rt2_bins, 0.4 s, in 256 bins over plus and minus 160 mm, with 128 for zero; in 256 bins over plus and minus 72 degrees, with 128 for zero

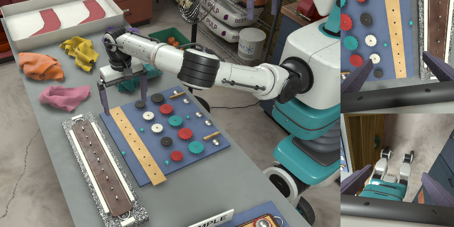R 425 -85 280, -29 12 -95, -2 -99 -12, 128. L 384 581 156, 0 0 -100, 6 100 0, 128. Base. Camera -373 910 923, 59 -40 -71, -56 -83 0

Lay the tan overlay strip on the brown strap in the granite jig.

0 128 128 128 128 128 128 0 128 128 123 127 128 128 80 128 128 128
